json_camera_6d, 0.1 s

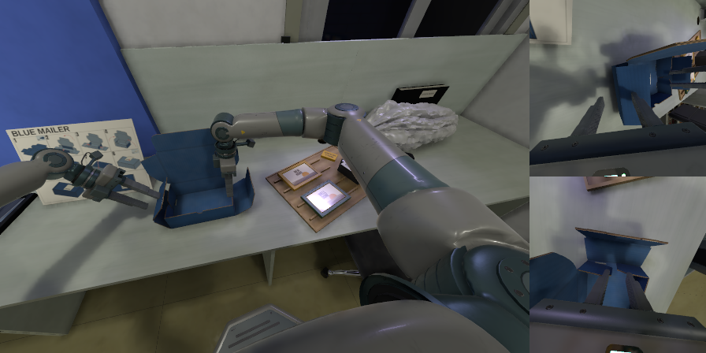R -139 50 692, -7 76 65, 25 65 -72, 39. L -419 87 645, 57 46 68, 79 -55 -29, 64. Base. Head -20 46. Camera 610, 0 -69 -72
{"right": {"position": [-0.139, 0.050, 0.692], "rotation": [0.967, -0.107, 0.233, 0.245, 0.646, -0.722], "gripper": 0.039}, "left": {"position": [-0.419, 0.087, 0.645], "rotation": [-0.238, -0.698, 0.676, 0.786, -0.547, -0.287], "gripper": 0.064}, "base": [0.000, 0.000, 0.000], "head": [-0.351, 0.800]}

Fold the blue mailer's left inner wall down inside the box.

{"right": {"position": [-0.138, 0.058, 0.700], "rotation": [0.968, -0.106, 0.229, 0.243, 0.644, -0.725], "gripper": 0.040}, "left": {"position": [-0.385, 0.082, 0.653], "rotation": [-0.238, -0.699, 0.675, 0.748, -0.575, -0.331], "gripper": 0.058}, "base": [0.000, 0.000, 0.000], "head": [-0.350, 0.800]}
